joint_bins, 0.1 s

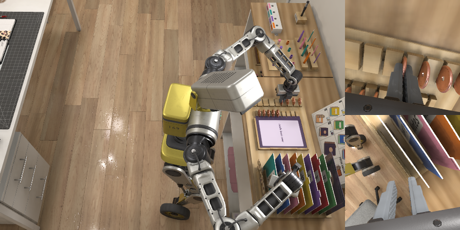R joints 108 64 -100 116 -74 82 -28, 395 -225 1047, 4 21 -98, 98 -19 0, 20. L joints 90 60 -117 88 -89 64 130, 452 371 844, 0 0 -100, 98 21 0, 3. Torso joints 435. Base. Camera 46 -707 2310, -10 50 -86, 98 22 1

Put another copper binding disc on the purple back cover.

128 128 128 128 128 128 128 47 128 128 128 129 128 129 128 0 128 128 128 128
